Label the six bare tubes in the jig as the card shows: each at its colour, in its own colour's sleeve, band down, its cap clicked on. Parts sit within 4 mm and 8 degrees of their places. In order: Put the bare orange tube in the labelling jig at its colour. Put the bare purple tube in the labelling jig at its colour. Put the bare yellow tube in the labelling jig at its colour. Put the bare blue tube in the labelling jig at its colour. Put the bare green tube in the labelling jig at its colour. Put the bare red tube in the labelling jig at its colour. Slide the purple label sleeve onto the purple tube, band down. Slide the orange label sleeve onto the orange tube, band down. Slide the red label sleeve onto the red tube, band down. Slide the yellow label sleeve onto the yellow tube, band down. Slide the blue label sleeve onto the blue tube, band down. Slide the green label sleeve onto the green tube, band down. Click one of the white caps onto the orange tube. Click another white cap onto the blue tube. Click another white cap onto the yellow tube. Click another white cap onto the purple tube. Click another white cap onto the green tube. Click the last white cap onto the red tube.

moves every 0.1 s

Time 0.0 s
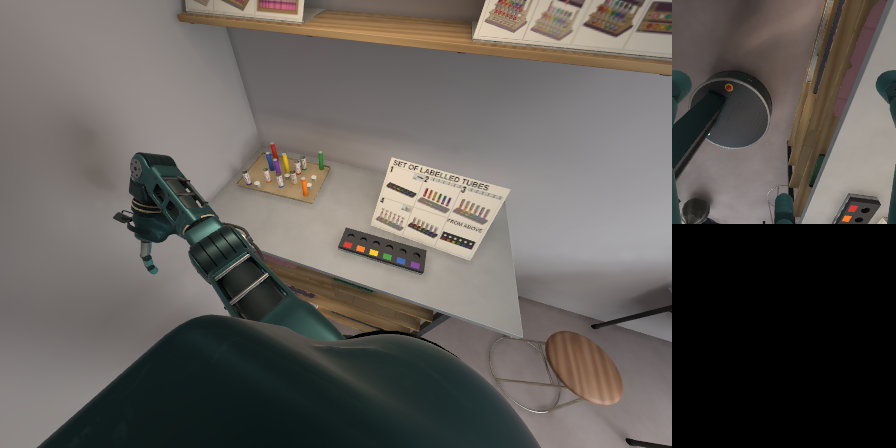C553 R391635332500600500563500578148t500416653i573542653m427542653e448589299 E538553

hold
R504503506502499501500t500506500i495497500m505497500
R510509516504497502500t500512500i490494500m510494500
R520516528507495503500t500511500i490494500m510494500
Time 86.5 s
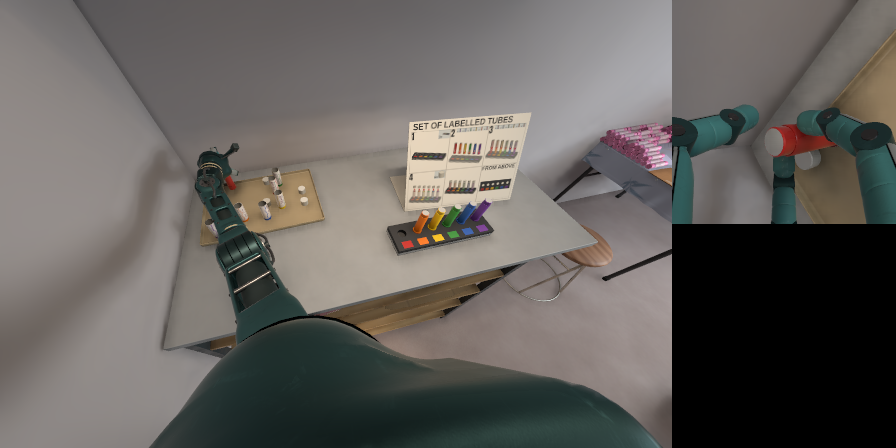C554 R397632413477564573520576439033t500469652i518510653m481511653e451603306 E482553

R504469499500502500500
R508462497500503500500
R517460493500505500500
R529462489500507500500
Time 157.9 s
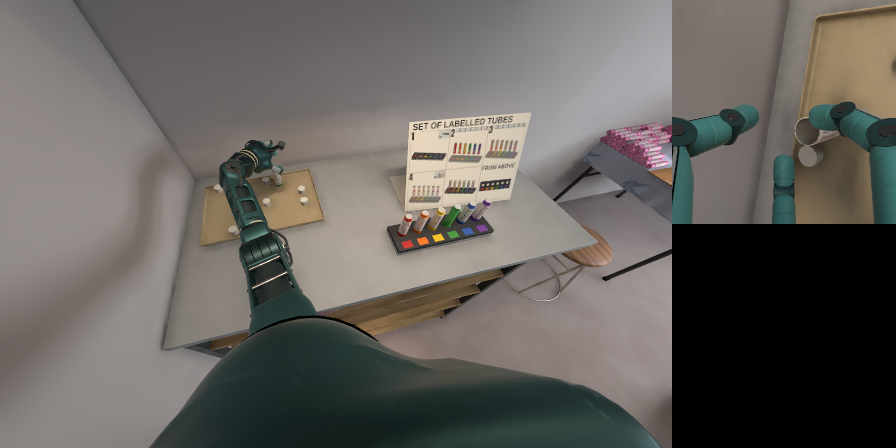C553 R442630418516571568484570431046t500468653i527516652m473516652e460607308 E482553

R501507501501500499500
R501514503
R501519503
R501517503
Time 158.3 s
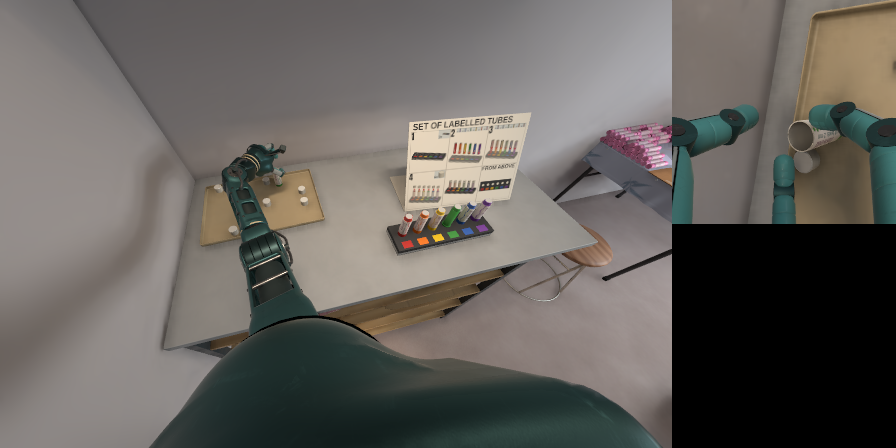C553 R442635419517570569484571431046t500468653i527516652m473516652e460607308 E482553

R501514501500501500500
R500508501
hold
R500501500
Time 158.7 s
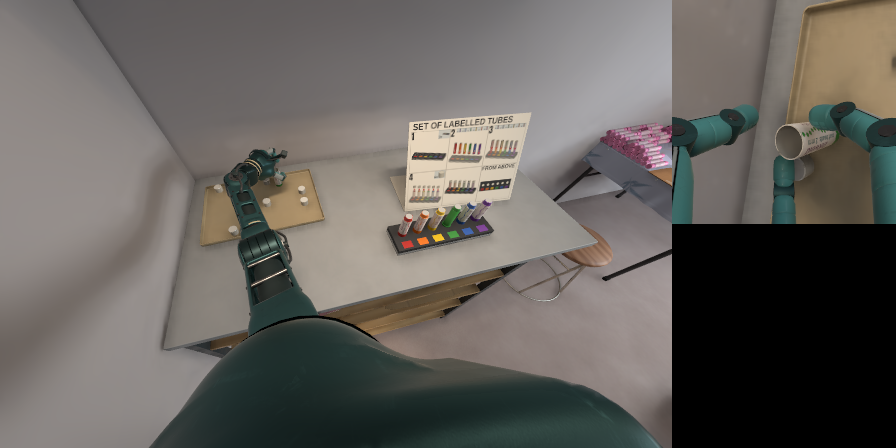C553 R442639419517570569484571431046t500468653i527516652m473516652e460605309 E482553

hold
hold
Ri497498501m503498501
hold
Ri497498501m503498501
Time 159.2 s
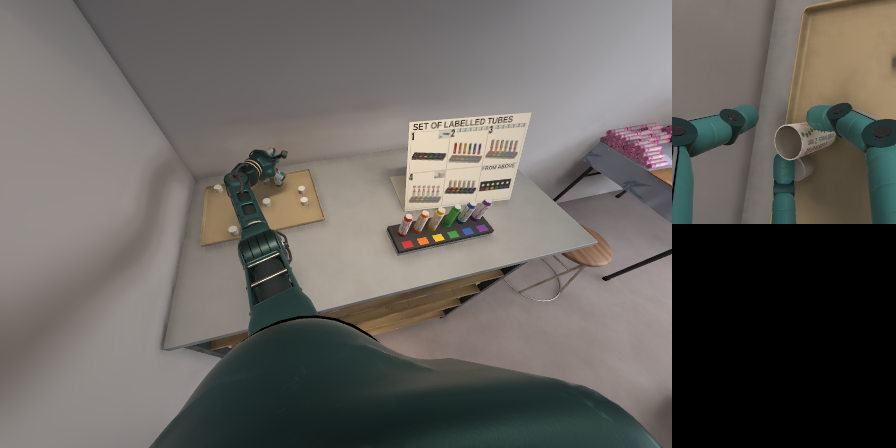C553 R442639419517570569484571431043t500468653i525514653m475514653e460605309 E482553

Ri496497500m504497500
Ri495497499m505497499
Ri495497499m505497499
hold
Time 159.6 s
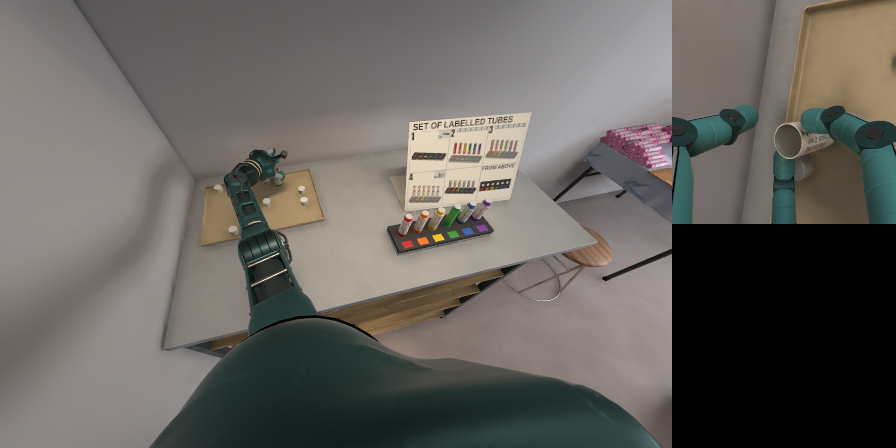C553 R442639419517570569484571431036t500468653i521512653m479512653e460605309 E482553

Ri496498499m504498499
Ri494497498m506497498
hold
Ri494496498m506496498
Rm507496497
R500498500i493496497
R502490499
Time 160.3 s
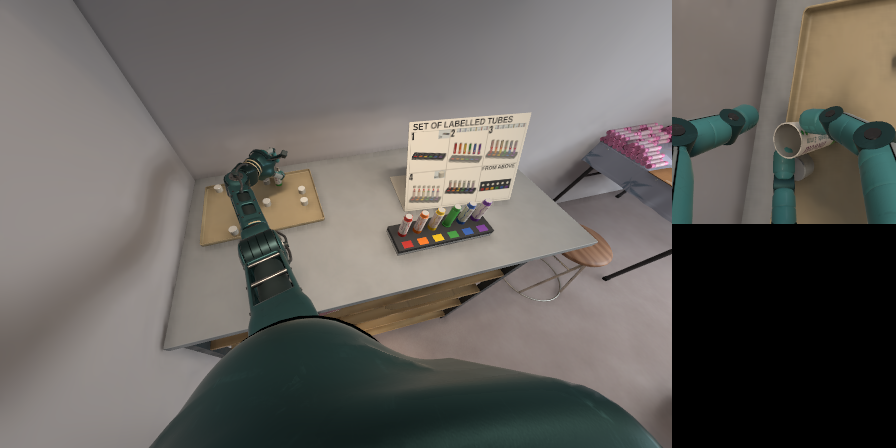C553 R442639419517570569484571431035t500468652i520512653m480511653e460606309 E482553

R507482498
R520476493500503500500
R535476488500505500500
R546481483500506500500
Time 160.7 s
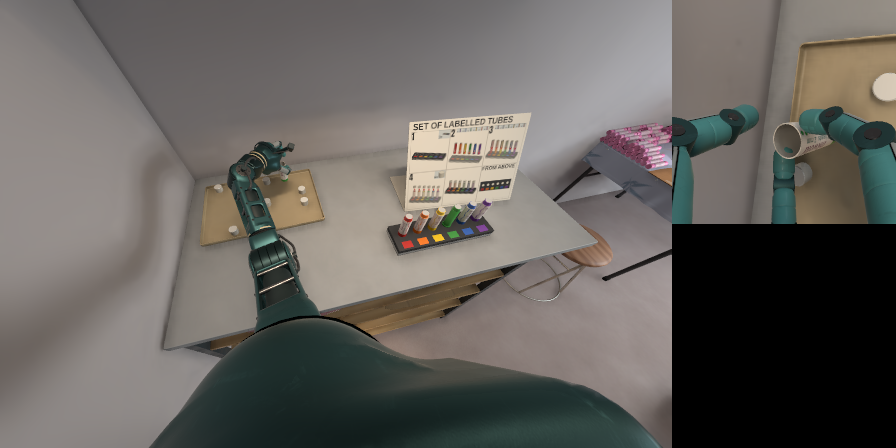C553 R452629415520570568481571432035t500468652i520511653m480511653e464612306 E482553

R551487482500507500500
R553490481500508500500
R553490481500509500500
R554491481500509500500
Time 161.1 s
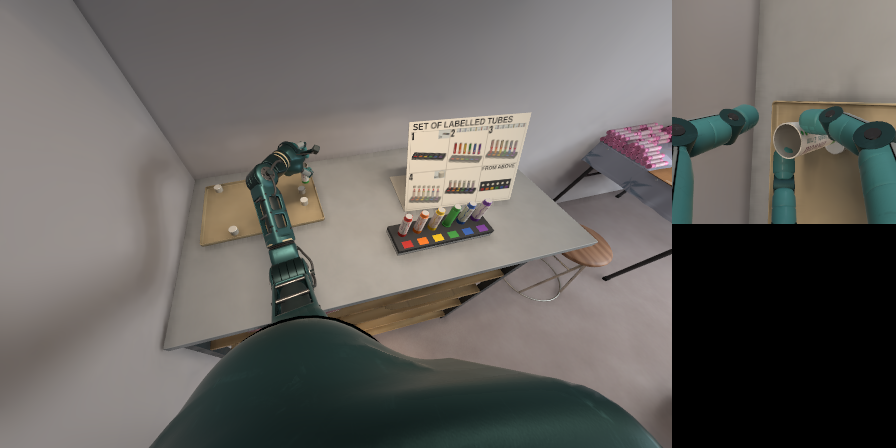C553 R474625407527571566473571435035t500468652i520511653m480511653e473622301 E482553

R554491481500508499500
R553491481500508499500
R553491481500508500500
R553491481499509500500
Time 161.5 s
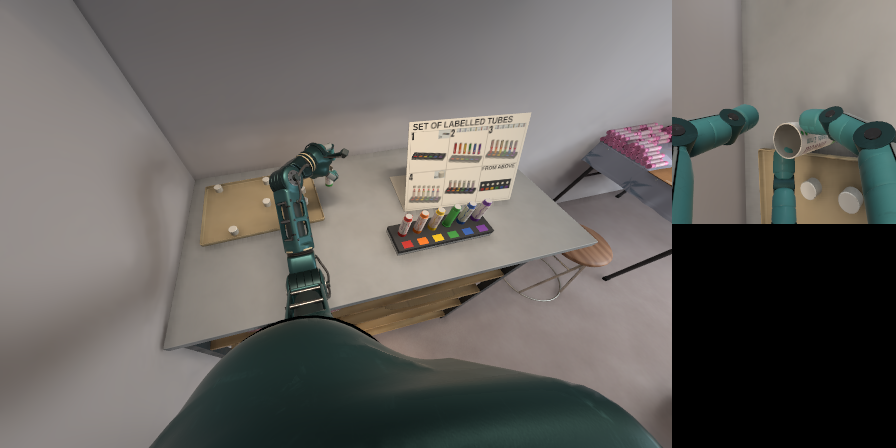C553 R497621399534570562466571438035t500468652i520511653m480511653e481627297 E482553

R554491481499509500500
R553490481500508500500
R553490481500508500500
R554491481500508499500
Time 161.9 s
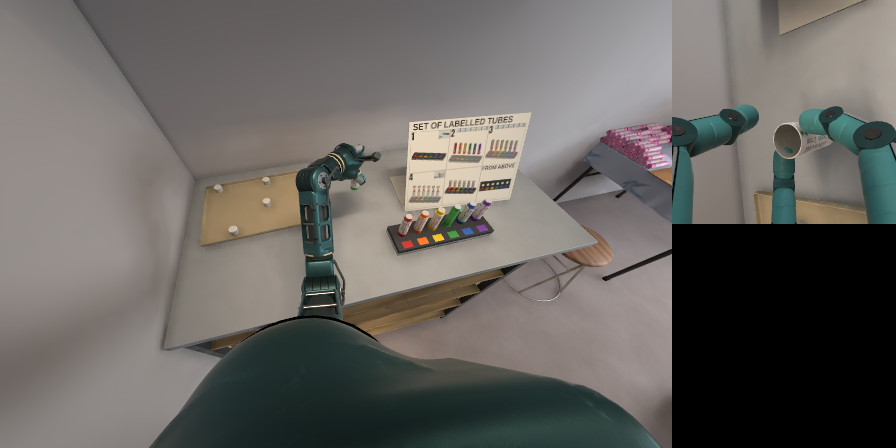C553 R519617390541571557459571443035t500468652i520511653m480511653e490630296 E482553

R554491481500508499500
R553491481500508500500
R553491481500509500500
R553491481500509500500
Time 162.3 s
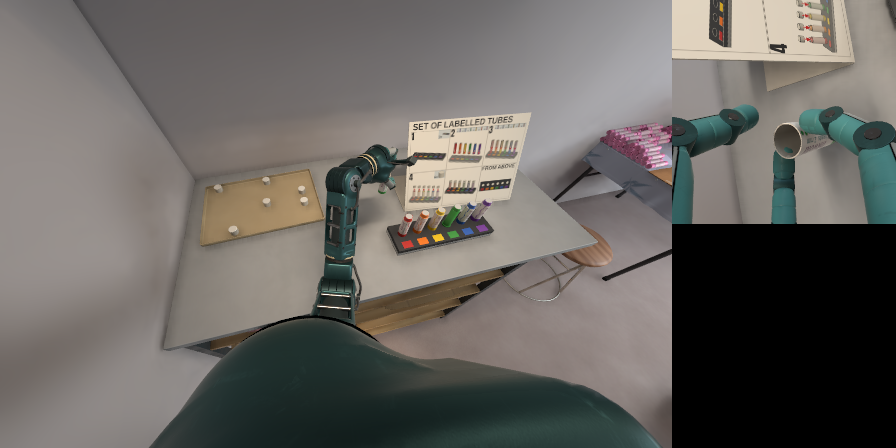C553 R541614382548571552452571448035t500468652i520511653m480511653e499631295 E482553

R553490481500508500500
R554490481500508500500
R554490481499508499500
R553491481499509499500
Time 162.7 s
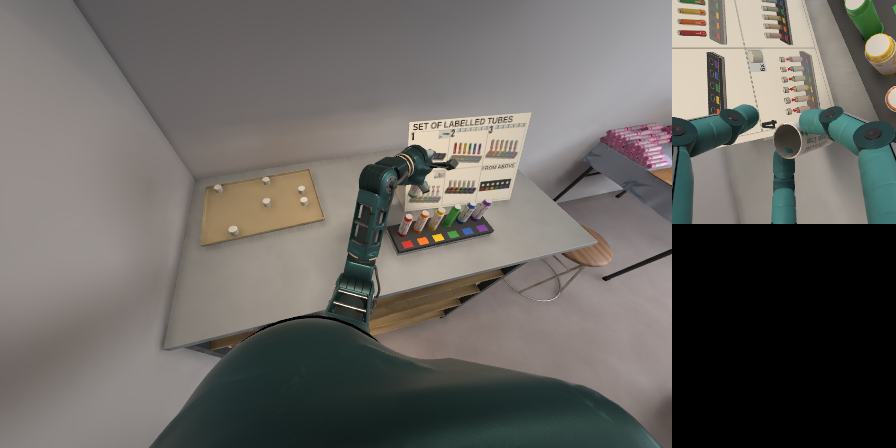C553 R564610374553571546447571453035t500468652i520511653m480511653e509629295 E482553

R553491481500508500500
R553491481500508500500
R551491481500508500500
R545493484500507499500
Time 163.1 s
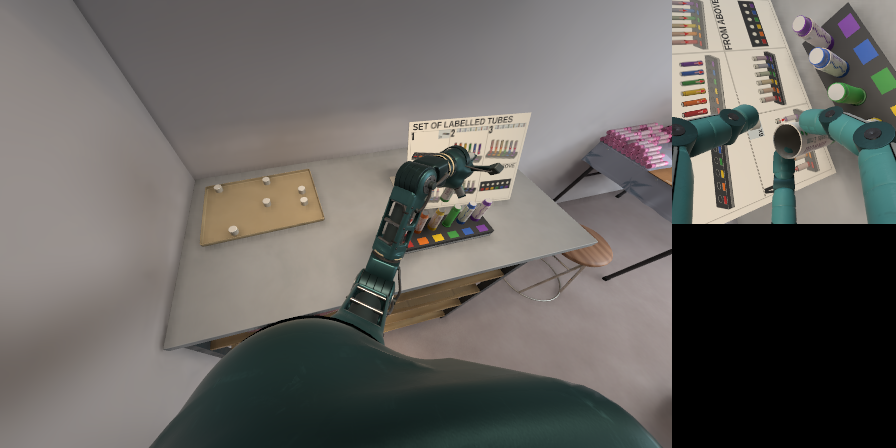C553 R585606366558571540442570460035t500468652i520511653m480511653e519626295 E482553

R536497487500505499500
R522503492500503500500
R509509496
R502508499
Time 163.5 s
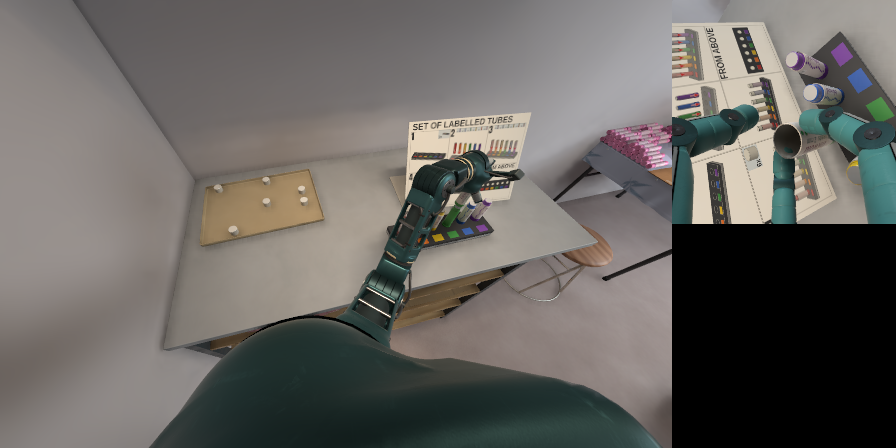C553 R593608363559571537440570461035t500468652i520511653m480511653e524625294 E482553

hold
hold
hold
R500502500
R499504500
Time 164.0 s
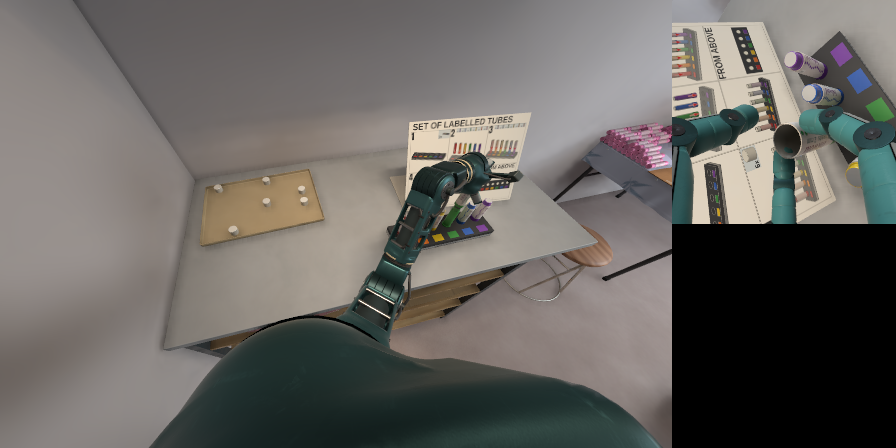C553 R594609363559571537440570462035t500468652i520511653m480511653e524625293 E482553

R499506500
R500507500
R500509500
R500510500
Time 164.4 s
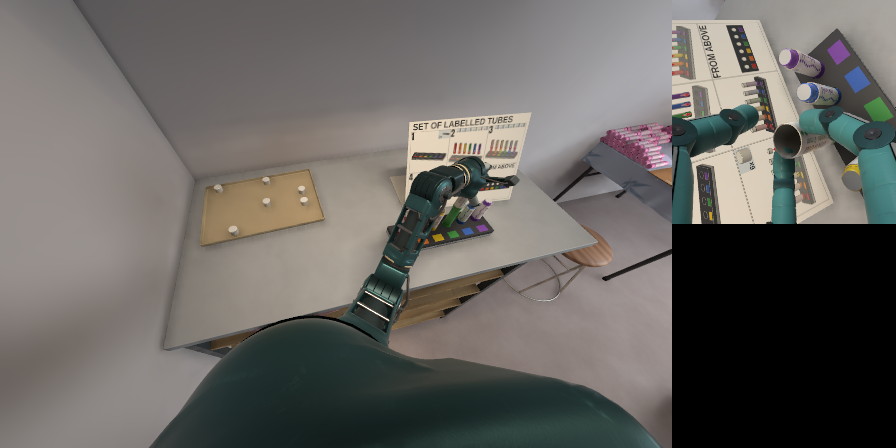C553 R594612363559571537440570462035t500468652i520511653m480511653e523627292 E482553

R500511500
R500513500
R500518499
R499525499
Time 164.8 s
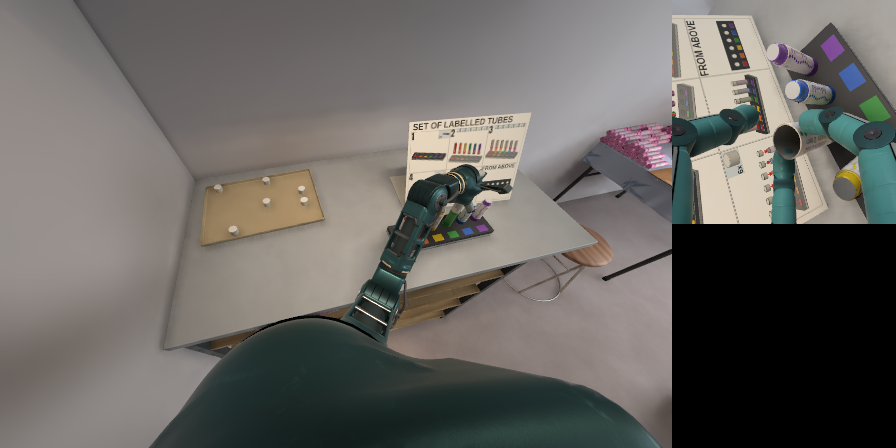C553 R594619362560571537440570462035t500468652i519511653m480512653e522629289 E482553

R500527500
R499528500
R499524500
R500520500
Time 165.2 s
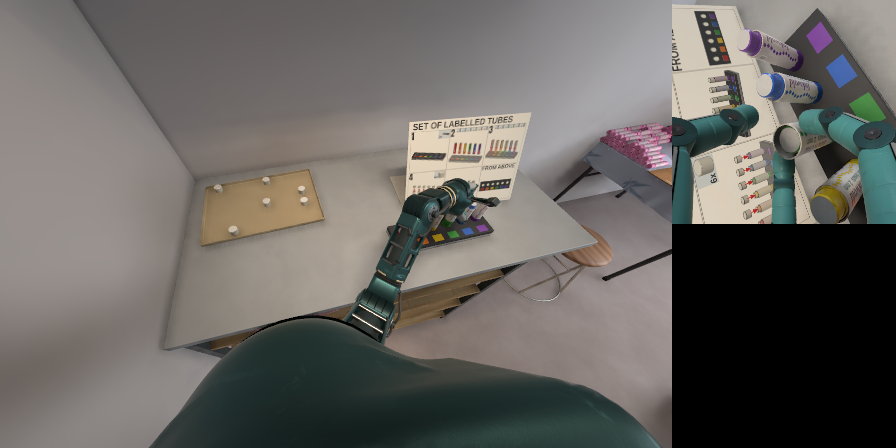C553 R593629362560571537440570462035t500468652i519511653m480512653e519633285 E482553

R500514500
R500509500
hold
R500501500
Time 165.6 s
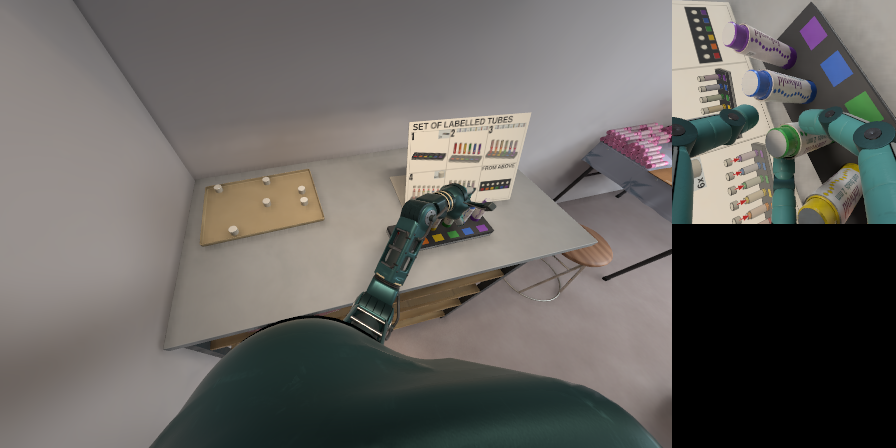C553 R593633362560571537440570462035t500468652i519511653m480512653e518634284 E482553

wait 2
Ri497498499m504498499
Ri499500500m501500500
Rt500499500i501500500m499501500
Rt500498500i501501500m498501500
Rt500497500i502501500
R500498500t500496500i502501500m498501500
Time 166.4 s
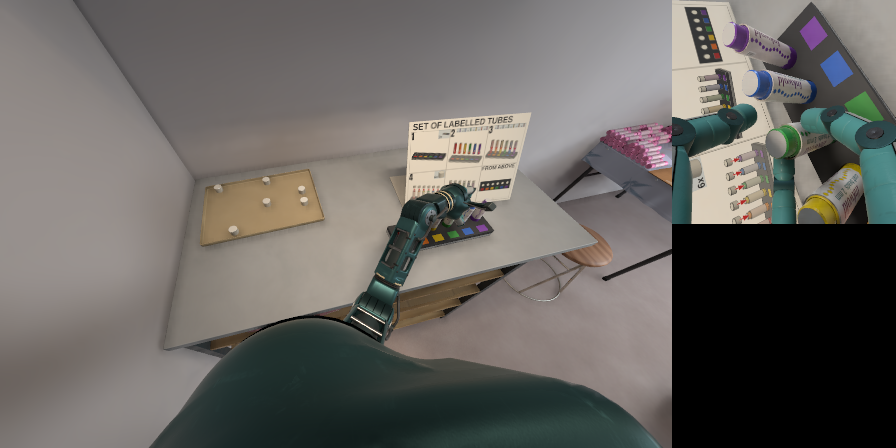C553 R593633362560571537440570462039t500467653i521512653m478513653e518634284 E482553

R500490500t500499500i502501500m498501500
R499479500t500501500i504502500m496502500
R497467500500499500500t500504500i505503499m496503499
R493461500500498500500
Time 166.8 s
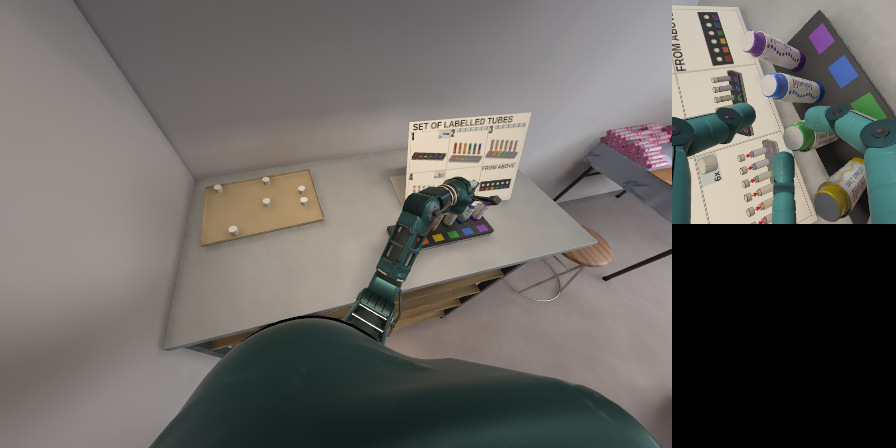C553 R593625362559571538440570461044t500466653i525514653m475515653e519632286 E482553

R481467499499495501500
R467479499499493502500
R455492499498491502500
R448502498498490502500
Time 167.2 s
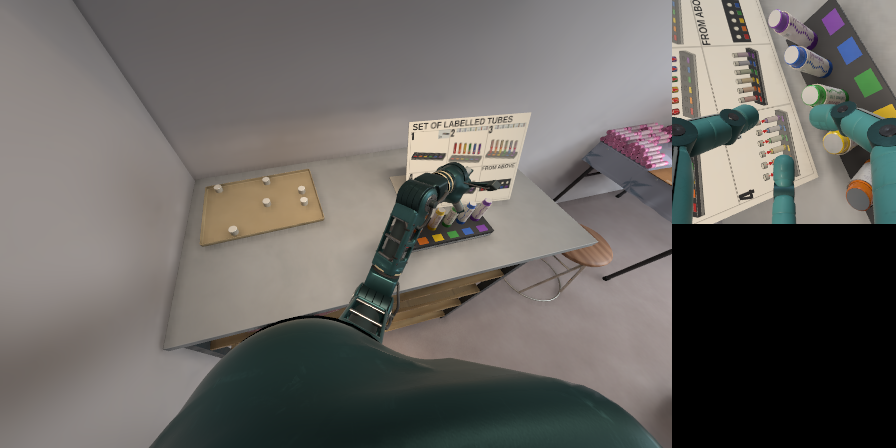C553 R581615362554573542443569455046t500469653i527516652m473516652e517631288 E482553

R445507498498490503500
R444507498498490503500
R444507499497490503500
R444507499497489502500
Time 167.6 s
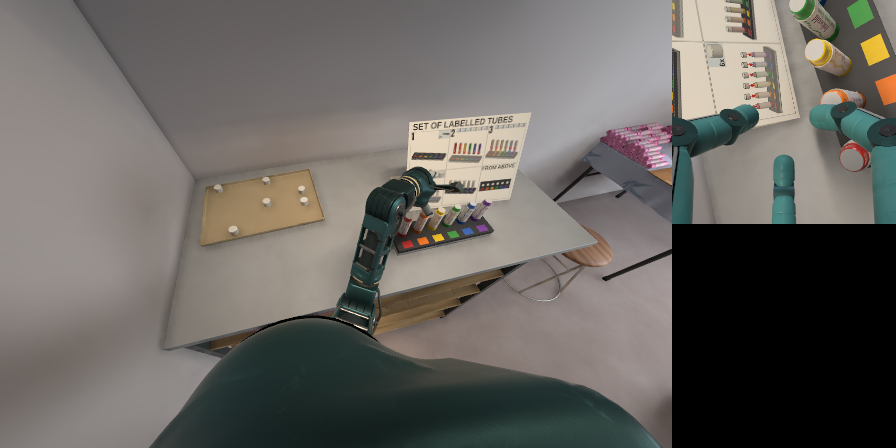C553 R557618362545576547448565445046t500469653i527516652m473516652e508636284 E482553

R444507499497489502500
R444507498498489503500
R444507498497490503500
R444507498497490502500
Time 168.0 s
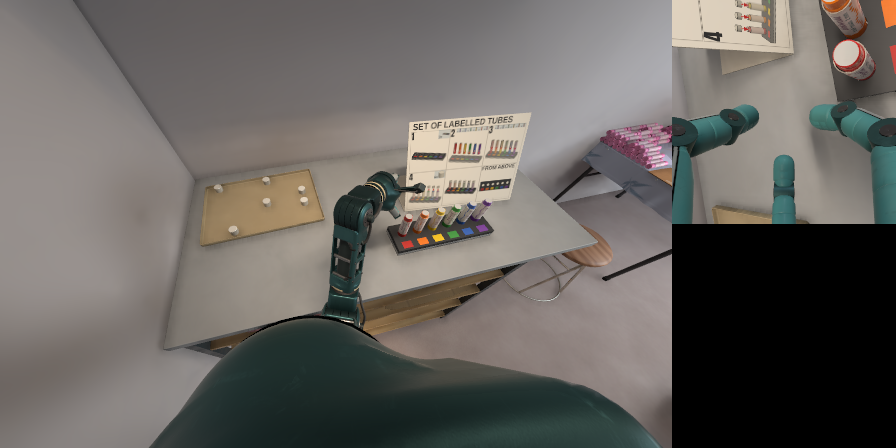C553 R534621362536578551455562435046t500469653i527516652m473516652e499639281 E482553

R444507499497489502500
R445507499497489502500
R445507499497489502500
R444506499497489502500
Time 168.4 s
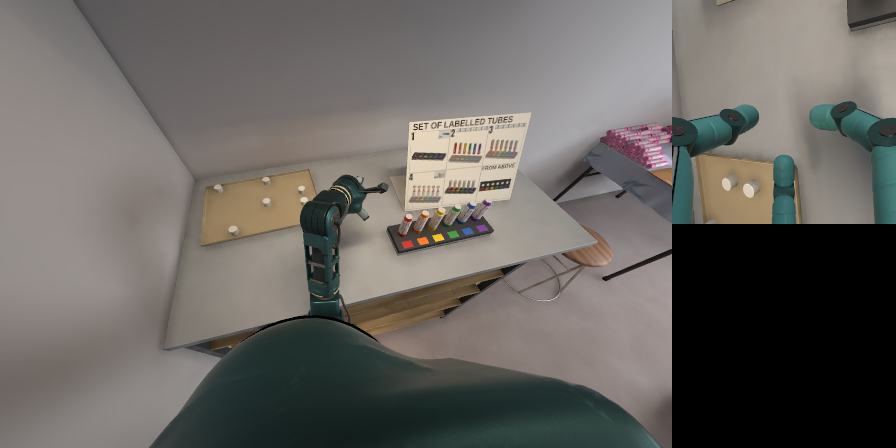C553 R513624361528581552463559428046t500469653i527516652m473516652e491640279 E482553

R444506499497489502500
R444507499497489502500
R444507499497490502500
R444507499497490501500
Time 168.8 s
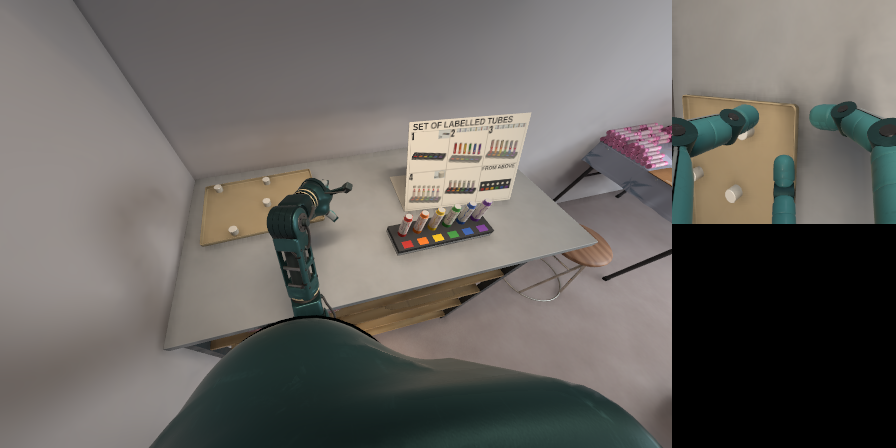C553 R487627361517584552475555420046t500469653i527516652m473516652e484640278 E482553

R444506499497489501500
R445506499497489501500
R444507499497489501500
R444507499497489501500
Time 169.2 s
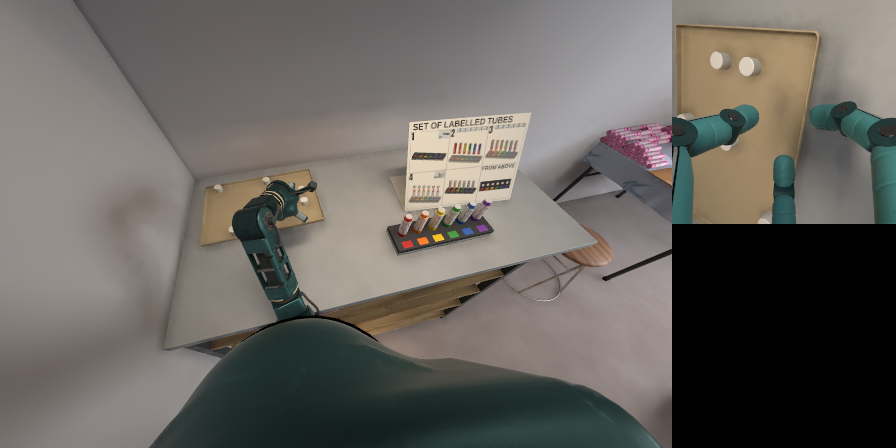C553 R463630361509586550487551415046t500469653i527516652m473516652e476638278 E482553

R444506499497489501500
R444506499496489501500
R444507499496489501500
R444507499497489501500
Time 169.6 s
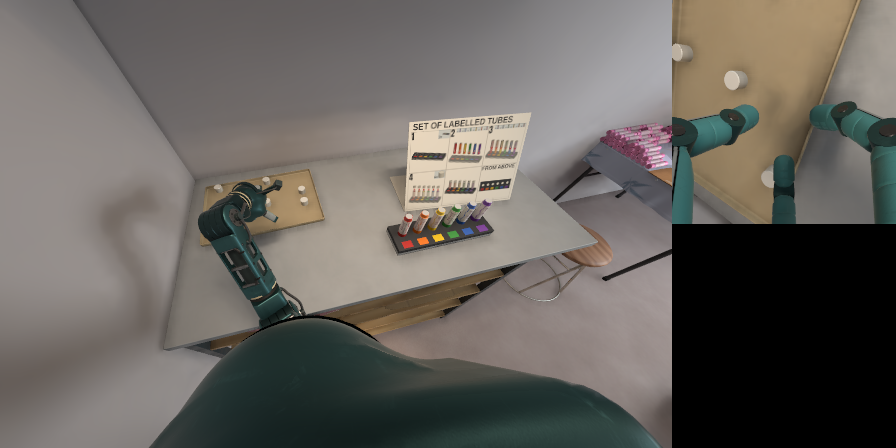C553 R439632361500589546500546411046t500469653i527516652m473516652e467635280 E482553

R444507498497489500500
R446507499497490500500
R454513499498491501500
R464519499499493501500
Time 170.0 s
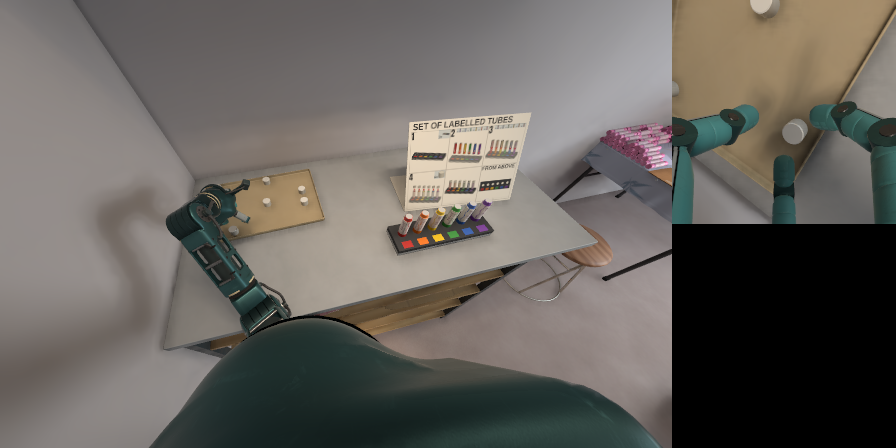C553 R418636360494590542513543411046t500469653i527516652m473516652e459631281 E482553

R480521499499496501500
R493516500
R499510500
hold
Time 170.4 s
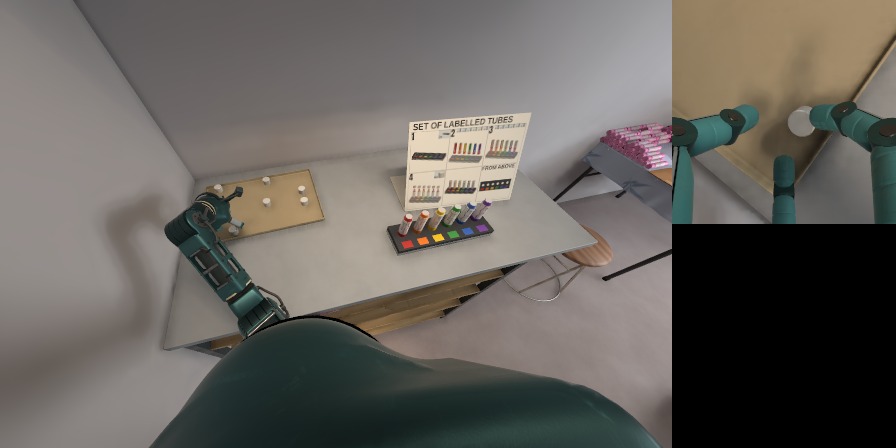C553 R412643360492591541516542411046t500469653i527516652m473516652e459631280 E482553

hold
hold
R500506502
R500513503500500499500
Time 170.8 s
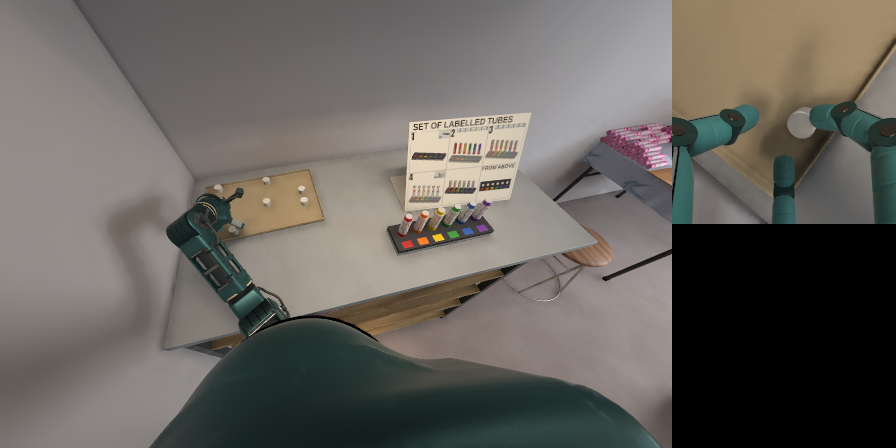C553 R412645361492591541516542411046t500469653i527516652m473516652e459632279 E482553

R501517503
R500517503
R500513502
R500508500
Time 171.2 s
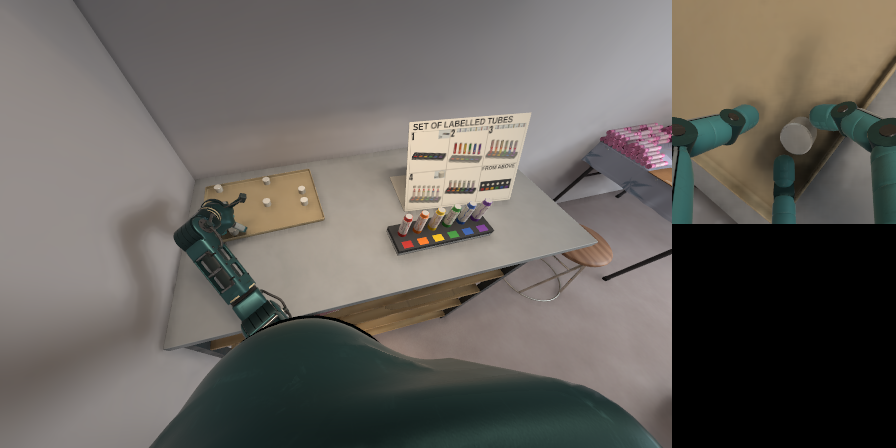C553 R412651361493591541516542411046t500469653i527516652m473516652e460633278 E482553

R501504500
hold
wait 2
Ri494496502m506496502
hold
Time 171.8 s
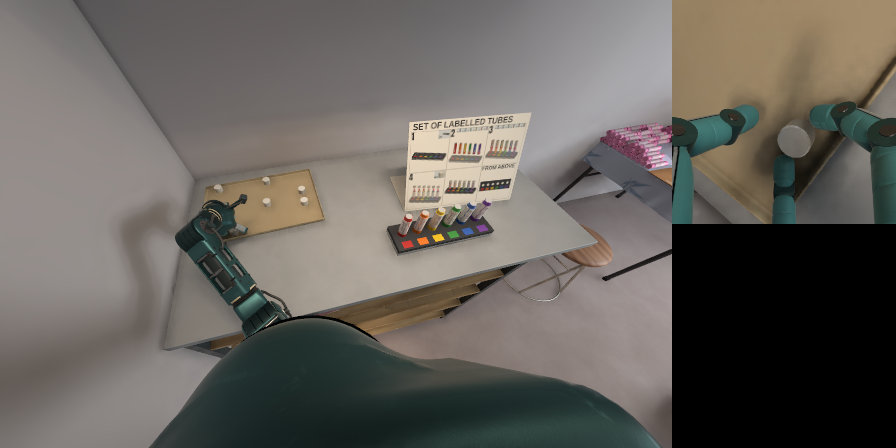C553 R412652361493591541516542411045t500469653i527515653m474515653e461633278 E482553

Ri493496501m507496501
Ri491495499m510494499
Ri492495498m508495498
Ri490494498m511494497
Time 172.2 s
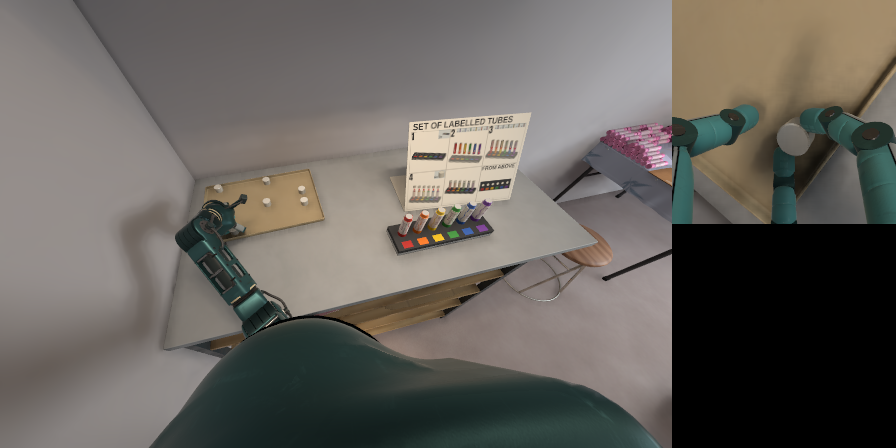C553 R412652361493591541516542411035t500469653i520512654m480511655e461633278 E482553

Ri489494497m511494496
hold
hold
R503492500
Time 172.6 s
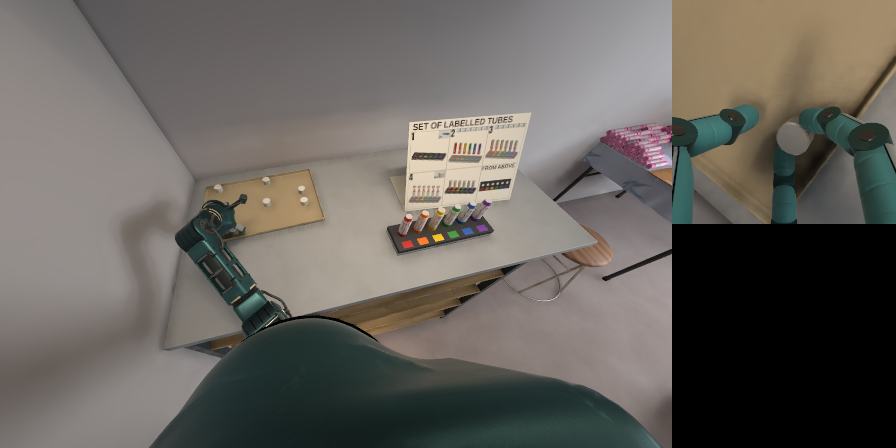C553 R412652362493591541516542411034t500469653i520511655m481511655e461633278 E482553

R509485500500501500500
R523482500500505500500
R538485499500508500500
R548487499500511500500
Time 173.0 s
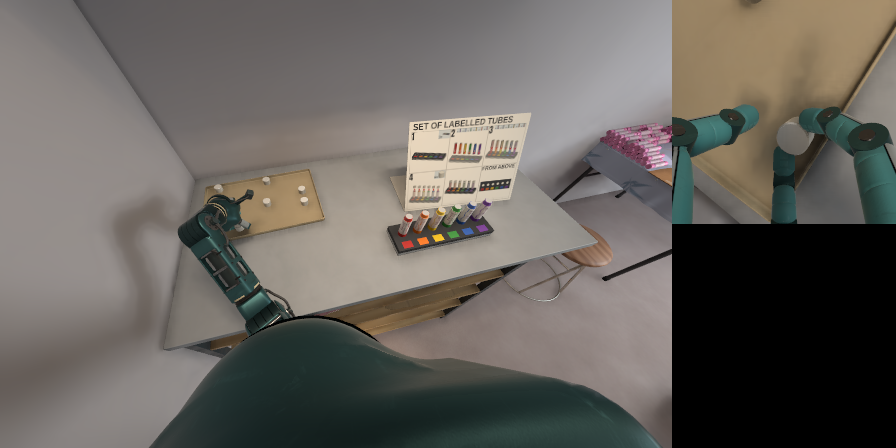C553 R421645361495591542511542410034t500469653i520511655m481511655e463634278 E482553

R553488499500513500500
R554488499500514500500
R555489499500514499500
R555489499500514499500
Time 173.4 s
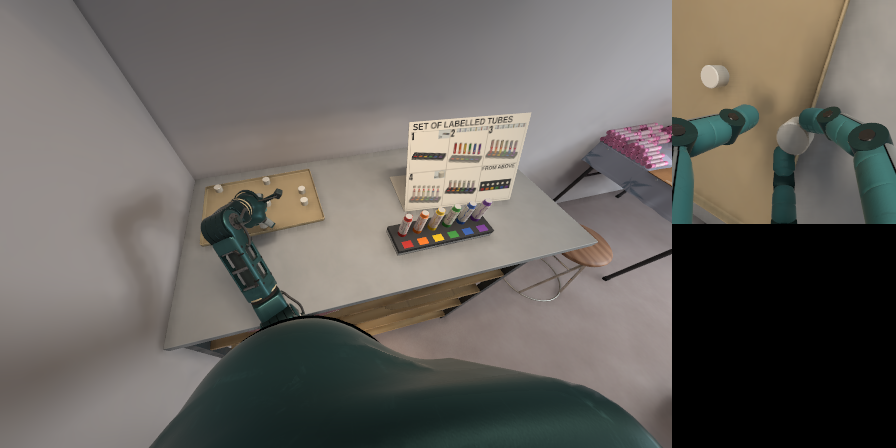C553 R443640361503591542494542410034t500469653i520511655m481511655e470637278 E482553

R555489499499514499500
R554488499499513500500
R554488499500514500500
R555488499500514499500
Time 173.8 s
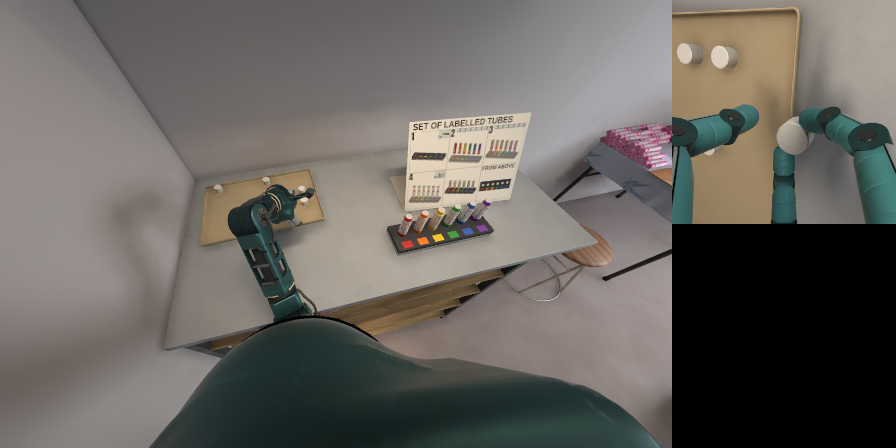C553 R466636360510591541476542412034t500469653i520511655m481511655e476638279 E482553

R555488499500514499500
R554488500500514499500
R554488500500514499500
R555488500500513500500
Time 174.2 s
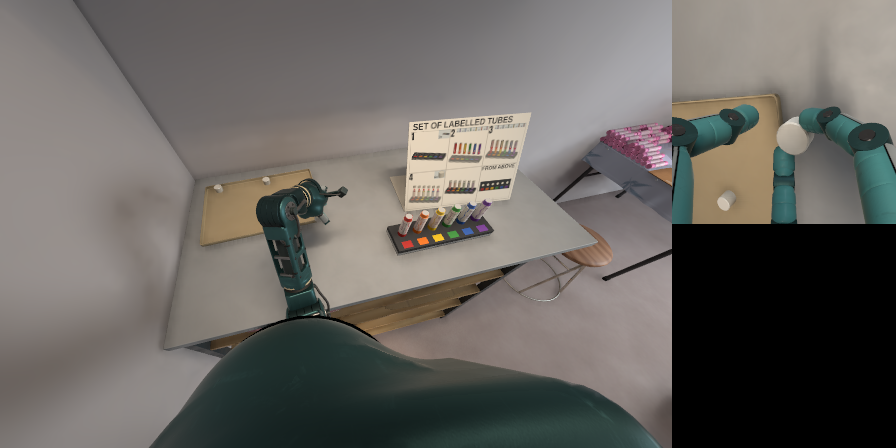C553 R489631359519591538459542419034t500469653i520511655m481511655e482637283 E482553

R555488499500513500500
R555488499500514499500
R554488499500514499500
R554488499499514499500
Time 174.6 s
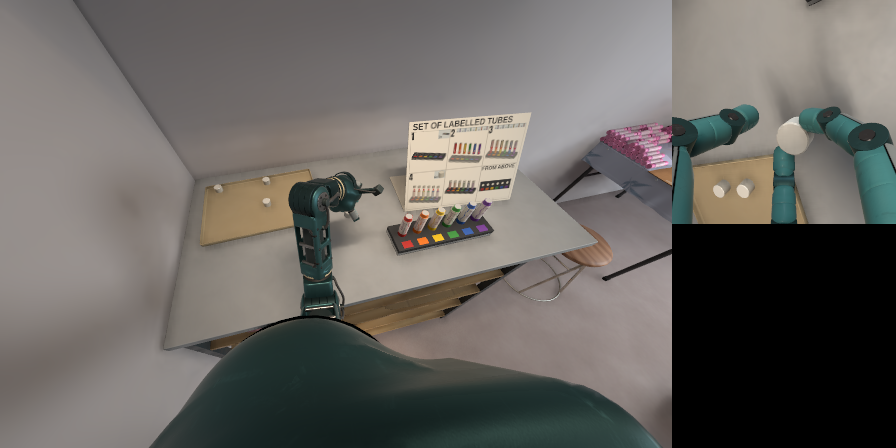C553 R512626358526591533445542428034t500469653i520511655m481511655e490635289 E482553

R554488500500513500500
R555488500500514500500
R555488499500514500500
R555488499500514499500
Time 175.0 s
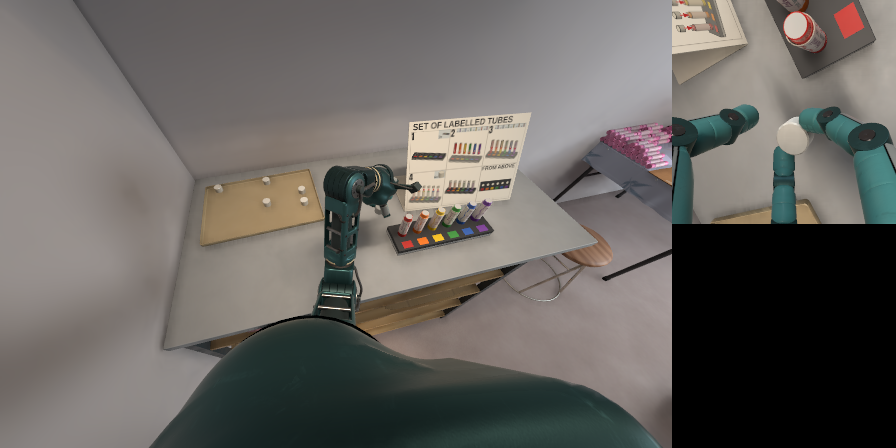C553 R535621358531591527431541440034t500469653i520511655m481511655e500630295 E482553

R554488499500513499500
R554489499500513499500
R553491500500513499500
R546498500501511499500
